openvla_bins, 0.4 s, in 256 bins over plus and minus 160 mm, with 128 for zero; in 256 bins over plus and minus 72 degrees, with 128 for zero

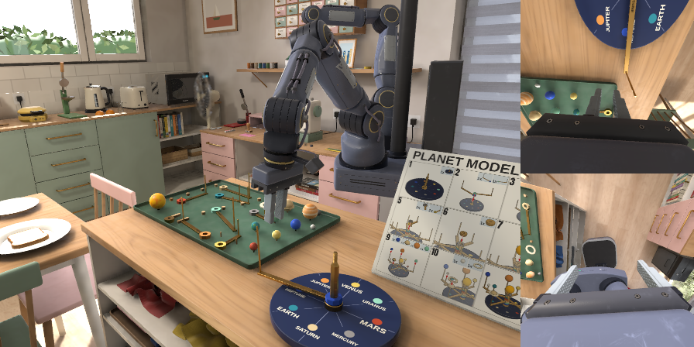R 209 -414 1583, 3 96 29, 46 -27 85, 110. L 31 91 844, -7 92 38, -72 22 -66, 21. Base. Camera 1317, -3 -96 -29

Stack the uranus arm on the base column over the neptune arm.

128 128 128 128 128 128 255 90 123 207 137 135 138 102 128 128 128
